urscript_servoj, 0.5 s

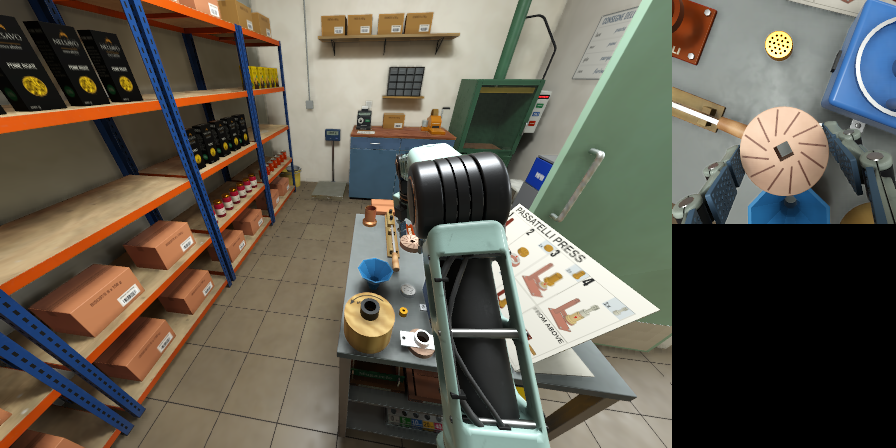R joints -20 38 -19 72 -1 63 56, 654 32 1003, 16 -20 -97, -77 -64 0, 78. Torso joints 311. Base. Head 12 33. Camera 7 154 1467, 82 18 -55, 22 -98 0
servoj([-0.3544, 0.6580, -0.3366, 1.2619, -0.0138, 1.1011, 0.9818])
rq_move(111)
set_torso([0.311])
set_base([0.000, 0.000, 0.0000])
set_head([0.2169, 0.5795])

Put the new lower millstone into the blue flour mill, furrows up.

servoj([-0.3384, 0.5592, -0.5065, 1.3955, -0.0004, 1.1923, 1.3516])
rq_move(128)
